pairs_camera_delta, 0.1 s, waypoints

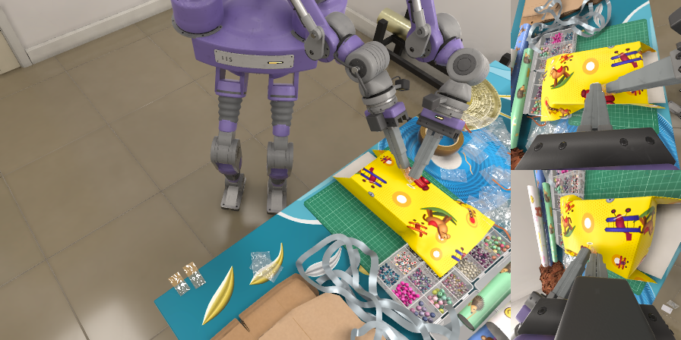R 328 -17 907, 41 86 29, -46 -8 88, 0. L 352 6 894, -33 90 30, -66 -44 61, 0. Camera 1537, 0 -60 -80

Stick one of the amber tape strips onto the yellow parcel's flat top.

R: position x=+0 y=+5 z=+7 rotation rx=+0.1 ry=-0.2 rz=-0.3 | L: position x=+0 y=+5 z=+7 rotation rx=-0.1 ry=-0.2 rz=-0.1
